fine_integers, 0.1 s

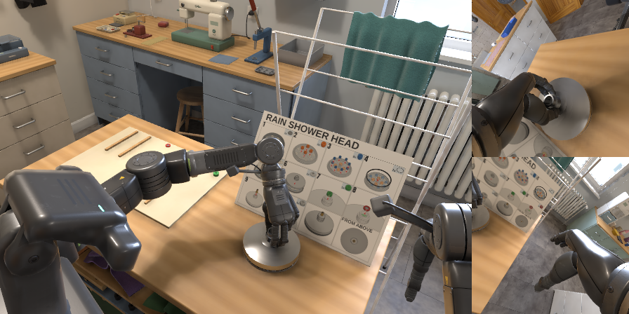R 556 -278 255, 0 0 -100, 97 24 0, 96, tips 15 -12 123, 21 106 124, 4 106 125, -13 107 122, -28 104 102. L 569 44 59, 2 -1 -100, 44 90 0, 28, tips 16 -24 124, 24 -67 125, 6 -67 124, -10 -42 56, -22 -41 51. Base. Camera 61 -323 748, 57 58 -58, 73 -68 3
55623,-27750,25462,-19404,-24684,-1,9600,1495,-1204,12306,2111,10564,12424,395,10632,12533,-1254,10668,12163,-2815,10435,10223,56858,4387,5859,7014,30430,-33,2808,1578,-2431,12384,2449,-6741,12467,637,-6735,12401,-1012,-4238,5603,-2182,-4134,5093,0,0,0

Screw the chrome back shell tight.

55749,-27731,25417,-19411,-24688,27,9600,1492,-1200,12307,2112,10562,12425,393,10631,12533,-1256,10666,12164,-2816,10434,10224,56924,4589,5718,6633,30593,149,2711,1578,-2331,12384,2450,-6841,12467,637,-6835,12401,-1062,-4192,5651,-2113,-4052,5147,-11,-8,-1
